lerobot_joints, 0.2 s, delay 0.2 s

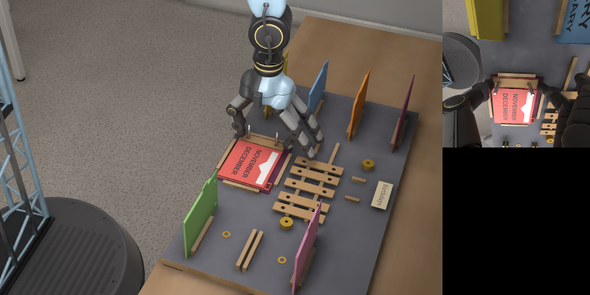R joints -11 73 -2 100 3 8 14, 645 91 51, 0 -3 -100, 99 -12 0, 89, tips 0 -58 176, 30 116 163, 0 54 178, -30 117 163. Torso joints 852. Camera 867 -978 1002, -21 71 -67, 96 28 -1
{"j1.pos": -11.1, "j2.pos": 72.7, "j3.pos": -1.9, "j4.pos": 99.6, "j5.pos": 2.9, "j6.pos": 8.2, "j7.pos": 14.5, "grip.pos": 58, "thumb_x.pos": 0.0, "thumb_y.pos": -57.7, "thumb_z.pos": 175.7, "index_x.pos": 30.3, "index_y.pos": 115.6, "index_z.pos": 163.5, "middle_x.pos": 0.0, "middle_y.pos": 54.1, "middle_z.pos": 177.7, "ring_x.pos": -30.3, "ring_y.pos": 116.8, "ring_z.pos": 163.4, "t1.pos": 851.5}

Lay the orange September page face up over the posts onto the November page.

{"j1.pos": -12.4, "j2.pos": 68.1, "j3.pos": -2.7, "j4.pos": 102.8, "j5.pos": 2.4, "j6.pos": 8.9, "j7.pos": 14.1, "grip.pos": 59, "thumb_x.pos": 0.0, "thumb_y.pos": -58.6, "thumb_z.pos": 175.7, "index_x.pos": 30.3, "index_y.pos": 123.1, "index_z.pos": 158.1, "middle_x.pos": 0.0, "middle_y.pos": 55.8, "middle_z.pos": 177.8, "ring_x.pos": -30.3, "ring_y.pos": 123.8, "ring_z.pos": 157.4, "t1.pos": 851.5}
